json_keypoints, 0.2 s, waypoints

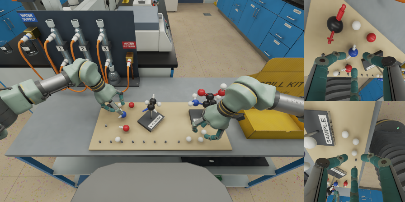R 403 -206 873, 7 22 -97, -90 44 4, 38, tips 0 -27 146, 23 13 146, -23 13 147. L 536 162 847, 0 -36 -93, 87 -46 18, 48, tips 0 32 146, 28 -16 146, -27 -16 147. Base. Head 0 48. Camera 104 -1 1386, 67 0 -75, 0 -100 0
{"right": {"points": [394.7, -232.4, 989.4, 428.5, -218.6, 871.5, 376.7, -193.2, 873.7], "thumb": [0.0, -27.1, 146.4], "index": [23.3, 13.3, 146.4], "middle": [-23.2, 13.4, 146.6]}, "left": {"points": [535.7, 204.4, 959.6, 565.7, 146.0, 853.5, 506.7, 177.0, 841.5], "thumb": [0.0, 32.0, 146.3], "index": [27.7, -15.6, 146.3], "middle": [-27.4, -15.9, 146.6]}, "base": [0.0, 0.0, 0.000], "head": [0.001, 0.839]}

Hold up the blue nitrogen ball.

{"right": {"points": [421.9, -280.5, 956.8, 451.7, -267.3, 837.8, 407.7, -230.3, 845.0], "thumb": [0.0, -27.2, 146.4], "index": [23.9, 13.9, 146.5], "middle": [-23.4, 13.6, 146.7]}, "left": {"points": [535.9, 204.9, 959.3, 565.9, 146.3, 853.3, 506.7, 177.3, 841.2], "index": [27.8, -15.6, 146.2], "middle": [-27.6, -15.9, 146.6]}}
